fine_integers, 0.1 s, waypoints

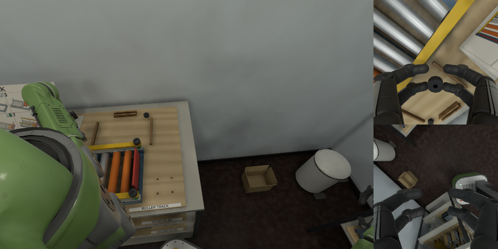R 445 -421 1030, 0 0 -100, -99 14 0, 42, tips 19 -29 131, 18 29 131, -18 29 130, -18 -29 130. L 310 635 992, 0 0 -100, 38 92 0, 23, tips 19 19 131, 18 -19 130, -18 -21 131, -18 20 131. Base. Head 24 52. Camera 101 32 1649, 56 25 -79, 41 -91 0
44493,-42147,102979,-20570,23728,-68,4183,1864,-2883,13079,1842,2900,13078,-1842,2900,13044,-1842,-2884,13025,31013,63526,99167,6122,30800,-29,2267,1883,1948,13073,1842,-1919,13050,-1843,-2065,13101,-1842,2043,13058,0,0,0,4202,9067

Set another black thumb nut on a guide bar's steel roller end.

44520,-42187,102914,-20687,23703,-25,4166,1863,-2878,13079,1842,2908,13069,-1842,2974,12989,-1842,-2918,12956,25486,68570,100732,3109,31287,49,2305,1882,1941,13073,1842,-1984,13097,-1842,-1705,12993,-1842,1638,12957,-3,2,-1,4139,9067
